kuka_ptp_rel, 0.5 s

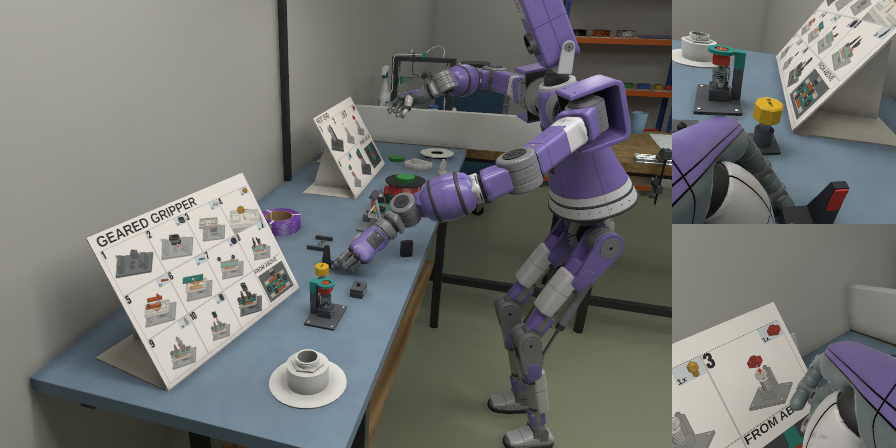R joints 100 87 -77 131 -142 76 -44, 497 -371 226, 66 24 -71, 34 -94 0, 30, tips 16 16 107, 16 78 108, 6 44 74, -10 40 66. L joints 90 42 -93 54 25 -36 141, 726 395 14, 66 -25 -70, -35 -94 0, 4, tips 15 -31 124, 16 -57 126, 7 -44 66, -10 -41 58. Torso joints 473. Base. Camera 774 1647 657, -3 -92 -39, -100 3 0

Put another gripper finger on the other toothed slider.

R: PTP_REL {A1 0.00, A2 0.05, A3 -0.01, A4 0.03, A5 0.00, A6 -0.03, A7 0.01}
L: PTP_REL {A1 3.21, A2 5.15, A3 1.73, A4 12.61, A5 0.84, A6 -8.59, A7 -1.32}
L: GRIP(0.0)
L: SET_middle({middle_x 0.1, middle_y -1.1, middle_z -2.9})
L: SET_ring({ring_x 0.0, ring_y -1.0, ring_z -0.8})
